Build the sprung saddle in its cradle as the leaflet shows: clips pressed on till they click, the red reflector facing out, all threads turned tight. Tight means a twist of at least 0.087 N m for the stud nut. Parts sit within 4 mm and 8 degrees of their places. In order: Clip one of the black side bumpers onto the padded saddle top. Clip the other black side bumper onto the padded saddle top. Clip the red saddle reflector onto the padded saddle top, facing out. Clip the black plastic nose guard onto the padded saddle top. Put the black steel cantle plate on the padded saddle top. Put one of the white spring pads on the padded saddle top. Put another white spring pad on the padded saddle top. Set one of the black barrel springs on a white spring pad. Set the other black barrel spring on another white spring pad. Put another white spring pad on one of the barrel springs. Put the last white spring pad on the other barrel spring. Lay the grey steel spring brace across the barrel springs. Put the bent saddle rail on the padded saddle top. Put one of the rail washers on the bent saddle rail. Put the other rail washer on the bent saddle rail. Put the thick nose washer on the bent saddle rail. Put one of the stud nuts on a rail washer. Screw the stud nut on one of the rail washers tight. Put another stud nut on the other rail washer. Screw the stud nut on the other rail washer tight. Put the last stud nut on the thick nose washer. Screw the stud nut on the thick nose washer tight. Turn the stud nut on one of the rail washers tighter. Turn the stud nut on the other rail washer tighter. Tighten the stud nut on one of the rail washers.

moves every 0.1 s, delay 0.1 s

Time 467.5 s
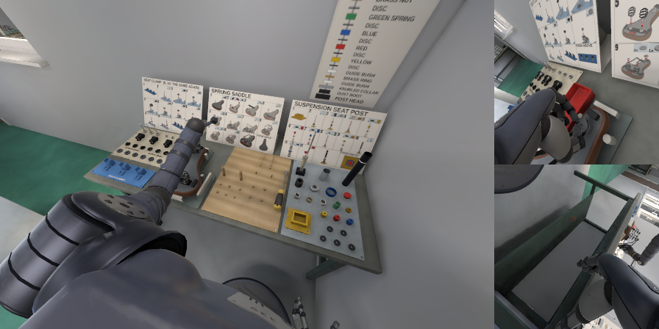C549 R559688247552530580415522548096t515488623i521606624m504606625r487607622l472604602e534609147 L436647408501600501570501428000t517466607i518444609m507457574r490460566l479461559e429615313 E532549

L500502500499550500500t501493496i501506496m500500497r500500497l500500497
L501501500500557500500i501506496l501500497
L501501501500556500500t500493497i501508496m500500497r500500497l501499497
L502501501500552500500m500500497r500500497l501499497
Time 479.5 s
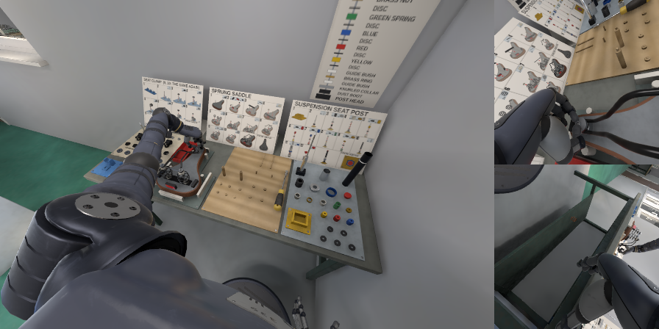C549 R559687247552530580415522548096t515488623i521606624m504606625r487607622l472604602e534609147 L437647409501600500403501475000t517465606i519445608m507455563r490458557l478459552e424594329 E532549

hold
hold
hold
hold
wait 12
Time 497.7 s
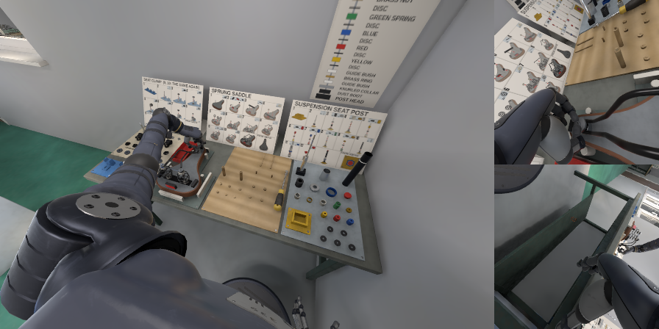C549 R559687247552530580415522548096t515488623i521606624m504606625r487607622l472604602e534609147 L437648409500600501403501475001t517465606i519444608m507454563r490457556l478459551e424594329 E532549

L501501500500491500500t500502500i500499500r500501500
L500500500500473500500t500504501i500497500
L499500500500459500500t500503500e485535462
L498499499500451500500
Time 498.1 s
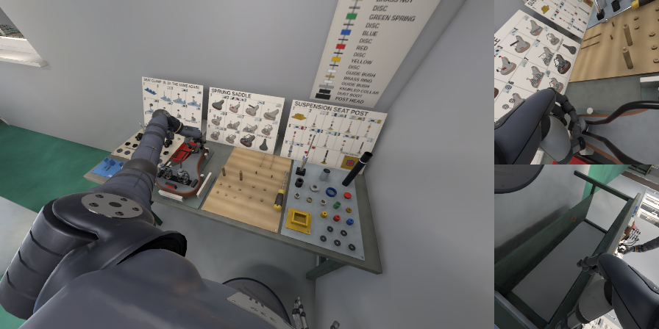C549 R559687247552530580415522547096t515488623i521606624m504606625r487607622l472604602e534609147 L437648409500600500412500452004t517468607i519443608m507454563r490458556l478459551e419603320 E532549

L498498499500447500500t500498500i499497500m500501505r500501502l500500503e497531464
L499498499500446500500t501498500m500502507r500501506l500501503
L500499500500446500500m500502507
L499500500501445500500m500501505l500500502e529523490
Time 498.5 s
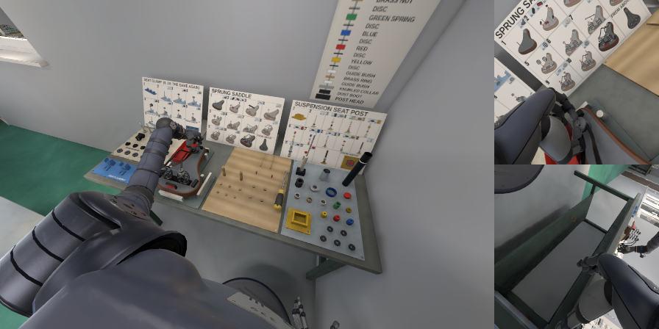C549 R559688247552530580415522548096t515488623i521606624m504606625r487607622l472604602e534609147 L437648408500600499471500404004t517467607i518439608m507456568r490460560l478459554e421614308 E532549

L499501499501443500500t500499500i500502500m500500505r500500505l501502506
L500501499500443501500t500495500i500505500
L501500499500445501500l501501504
L501499500500461501500i500505500
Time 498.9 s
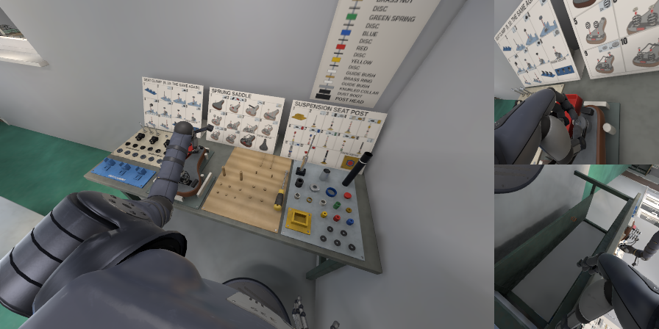C549 R559687247552530580415522548096t515488623i521606624m504606625r487607622l472604602e534609147 L436648408501600501551500414000t517465607i518442608m507457574r490460566l479461559e439620310 E532549

L501500500499482501500t501502499i500501499
L500501501499511501500t501499498i501504498m500500499r500500499l500500499
L500501501499538501500m500500497r500500497l500500497
L500501501500553501500t500497498
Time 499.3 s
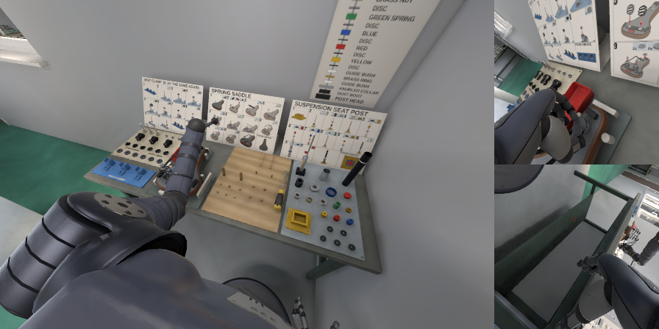C549 R559687247552530580415522547096t515488623i521606624m504606625r487607622l472604602e534609147 L436648408501600501565500424000t518465606i518443608m507457574r490460566l479461560e441620311 E532549

L500501501500557500500m500500497r500500497
L501501501500557500500t500496498i500504498m500500497r500500497l501499498
L502501500500556500500t501495498i501505498m500500497l501499498
L502501500500556500500m500500497r500499497l501499498
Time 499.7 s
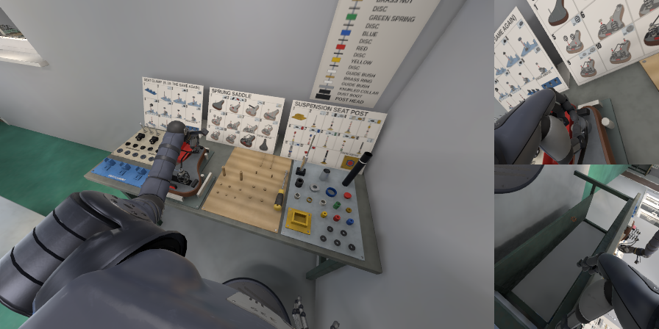C549 R559687247552530580415522547096t515488623i521606624m504606625r487607622l472604602e534609147 L437648409500600500481500402000t517465606i519444607m507456569r490460562l479460556e420613309 E532549

L502501500500556499500t501494497i501506497m500500497l500500498
L502501500500554499500t502493497i501507497m500500497r500499498l500500498
L502500500501550499500r500499498l500500498
L502500500501543500500t501494497i501505497
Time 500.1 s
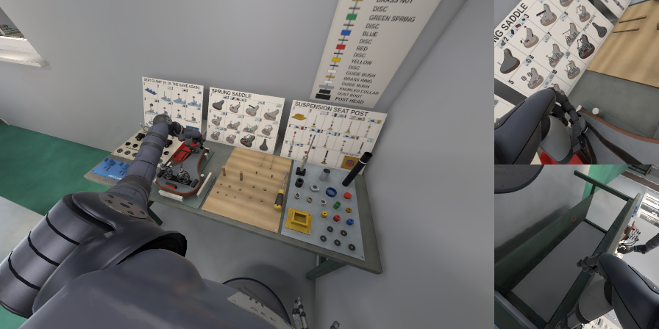C549 R559687247552530580415522548096t515488623i521606624m504606625r487607622l472604602e534609147 L437648409500600500416500445000t517465606i519444607m507456566r490459559l479460554e419600322 E532549

L502500499500527500500t500498499i500502499m500500501r500501500l500500501
L501500499500508500500t500501500i500499500r500501501
L500500500500484500500t500502500i500497500
L499500500500465500500e484531467
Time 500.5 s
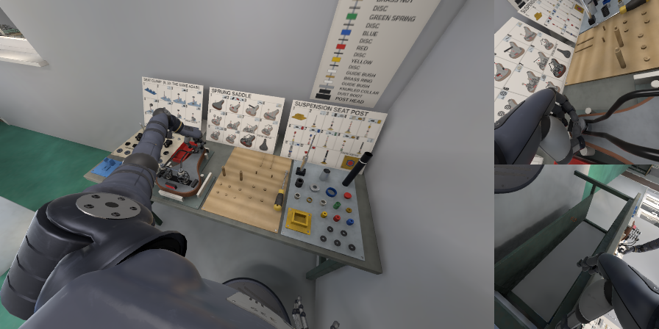C549 R559687247552530580415522548096t515488623i521606624m504606625r487607622l472604602e534609147 L437648409500600500404500471001t517466606i519444607m507456566r490459559l478460554e421597326 E532549

L499499499500455500500
L499498500501449500500i499498500m500500501r500500501e498537462
L499498500501446500500t500499500i499498500m500500504r500500503l500500502e510536468
L498499499500444500500t501499500m500500506r500501504
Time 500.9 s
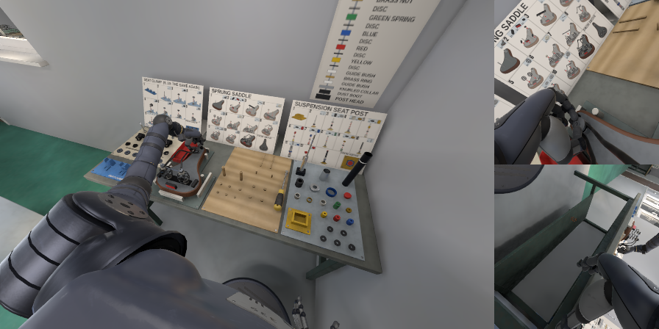C549 R559687247552530580415522548096t515488623i521606624m504606625r487607622l472604602e535609147 L437648409500600500444500417003t517467606i518441607m507456567r490459560l478460554e420612311 E532549

L498500499500443500500r500501504
L499500500501442500500l500500502e538520495
L500501500500442500500t500495500i500504500m499500503r500500503l501501504
L501501499500444501500
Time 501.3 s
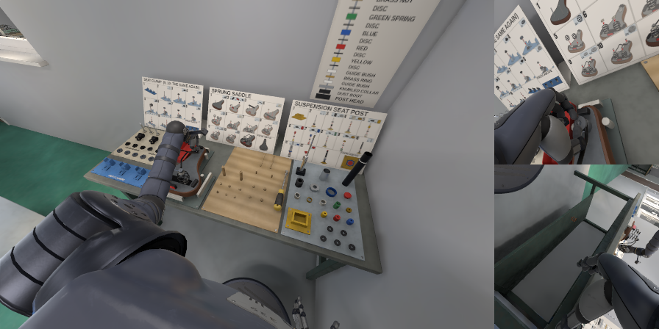C549 R559687247552530580415522547096t515488623i521606624m504606625r487607622l472604602e534609147 L436648408501600501524500403003t517466606i518440607m507457572r490460564l478460557e434620308 E532549

L501500499499454501500i500505500
L501500500499474501500t501502500i501505500
L500501501499499501500t501501499i500502499l500500499
L500501501499527501500t501498498i501503498m500500497r500500498l500500498
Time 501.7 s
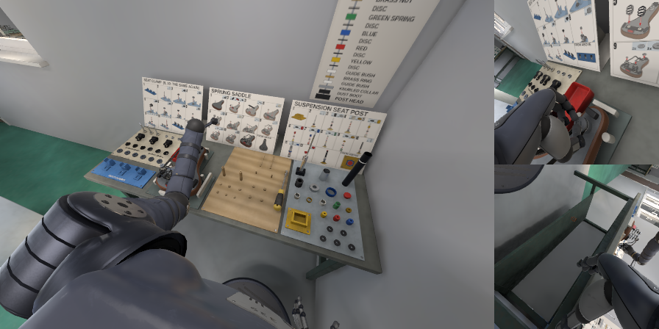C549 R559688247552530580415522548096t515488623i521606624m504606625r487607622l472604602e534609147 L436648408501600501570500429000t517464607i519444608m506457574r490460566l479461560e443620311 E532549

L501501501500548501500r500500497l500500497
L501501501500556501500t500496499i500504499m500500497
L501501501500558500500t501496498i501505498m500500497r500500497l500500497
L502501501500558500500t501495498m500500497r500500497
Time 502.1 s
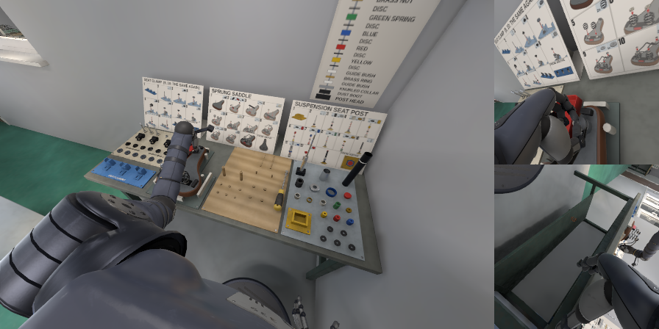C549 R559687247552530580415522548096t515488623i521606624m504606625r487607622l472604602e534609147 L437648409500600500510500400000t517464606i519444608m506457571r490460563l479461557e427618307 E532549

L502501500500557500500i501506497m500500497l501499498
L502501500500556499500t501494497m500500497r500499497l501499498
L502501500500555499500t502493497i501507497m500500497
L503501500500551499500t502492496m500500497r500499498l500499498
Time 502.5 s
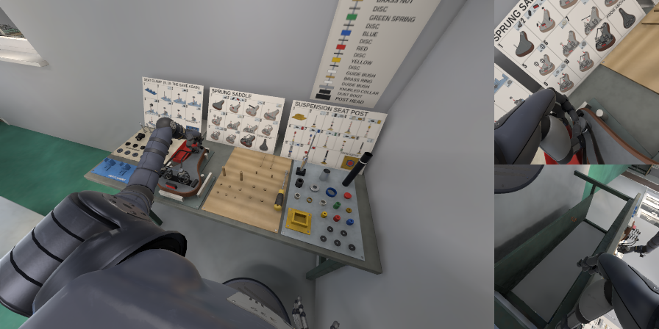C549 R559687247552530580415522547096t515488623i521606624m504606625r487607622l472604602e534609147 L437648409500600500433500426000t517464606i519444608m506457567r490460560l479460554e418605317 E532549

L503501500500546500500m500500497r499499498l500499498
L502501499501532500500
L502501499500514500500
Lm500499499r500499498l500499499
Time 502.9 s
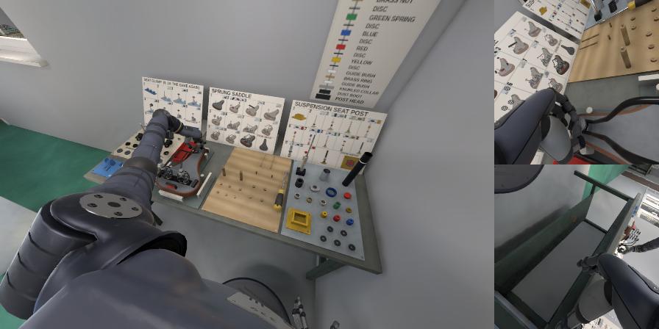C549 R559688247552530580415522548096t515488623i521606624m504606625r487607622l472604602e534609147 L437648409500600501404501473000t517465606i519445608m506457564r490459558l479459552e423594329 E532549

L501501499
L501501499500500500500
hold
hold
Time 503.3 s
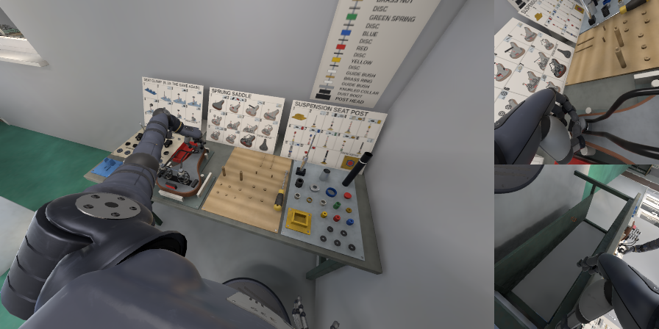C549 R559687247552530580415522548096t515488623i521606624m504606625r487607622l472604602e534609147 L437648409501600501403501475000t517465606i519444608m506456563r490458556l478458551e424594329 E532549

hold
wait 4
L500500500500500500500
hold
hold
